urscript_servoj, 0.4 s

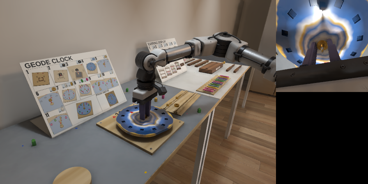R joints 11 106 -98 93 -74 82 65, 681 314 56, -1 -1 -100, -27 96 0, 27. Torso joints 599. Base. Camera 203 750 426, 71 -59 -38, -63 -77 1
servoj([0.1897, 1.8439, -1.7052, 1.6273, -1.2983, 1.4323, 1.1303])
rq_move(193)
set_torso([0.599])
set_base([0.000, 0.000, 0.0000])

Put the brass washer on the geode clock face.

rq_move(168)
set_base([0.000, 0.000, 0.0002])
